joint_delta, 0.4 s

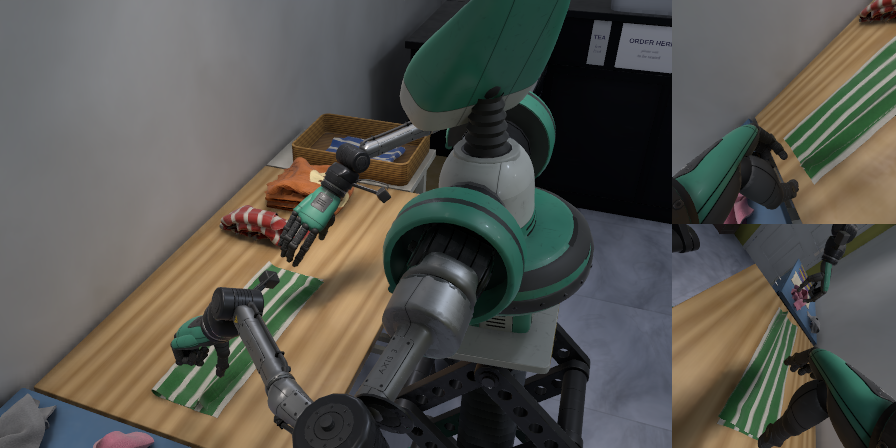R joints 50 72 -64 127 75 -40 -37, 415 -144 123, 34 -1 -94, 16 99 5, 96, tips 15 -12 123, 21 105 124, 4 102 125, -13 103 122, -28 100 105. L joints 27 75 -37 128 48 -57 41, 440 249 126, 0 0 -100, -98 21 0, 19, tips 15 -23 124, 15 -70 126, 7 -43 74, -10 -40 66, -22 -39 60. Torso joints 281. Base. Camera -95 968 978, 31 -78 -55, -93 -35 -3

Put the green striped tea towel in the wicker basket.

R518442499457521453498482t500514501i500486501m500488500r500488500l501490504 L500499500499500500499499t500500500i500501500m500499499r500500500l500500500 B500500500
